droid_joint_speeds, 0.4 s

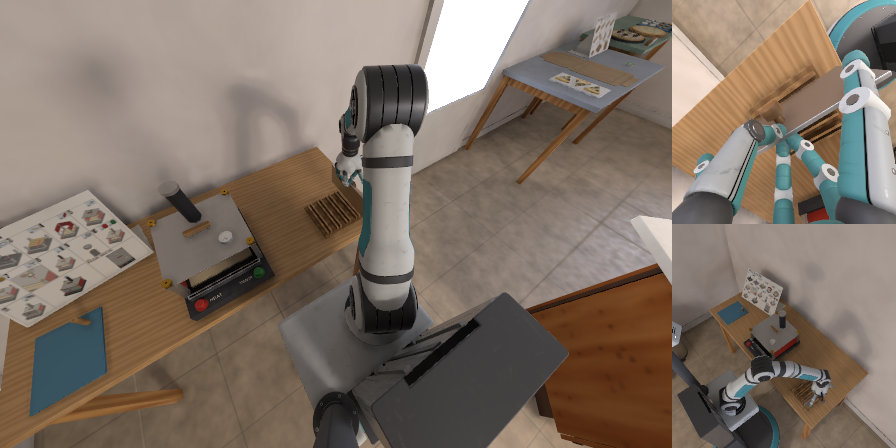R joints 27 29 102 0 48 -118, 538 -248 175, 0 0 -100, -1 100 0, 1, tips 0 -9 145, 97 -32 142, 5 6 146, -6 7 147, -100 -32 140. Torso joints 710. Base. Camera 3 147 845, 47 -30 -83, -53 -85 0

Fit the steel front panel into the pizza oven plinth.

[-0.28, -0.48, 0.53, -0.01, -0.05, 0.72, 0.81, 0.000, 0.000, 0.000, -0.001, 0.001, 0.000, 0.000, 0.000, 0.000, 0.000, 0.000, 0.000, 0.000, 0.000, 0.000, 0.000, 0.000, 0.000, 0.000]
